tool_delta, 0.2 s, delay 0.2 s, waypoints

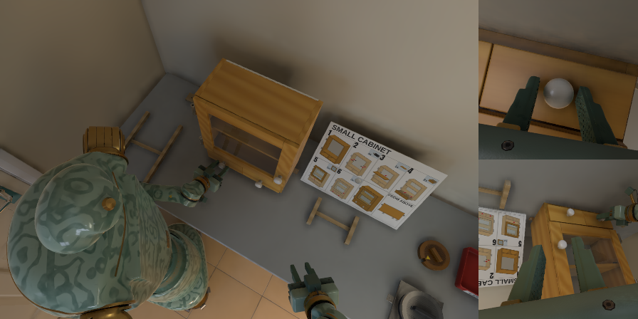R 162 852 61, -12 75 65, -99 -2 -15, 30. L -81 1125 485, 53 42 74, -82 2 57, 41. Base. Camera 1181, -1 91 42, 100 1 0

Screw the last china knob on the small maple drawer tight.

R499500501500501500500 L500500500500500508500 B501500500
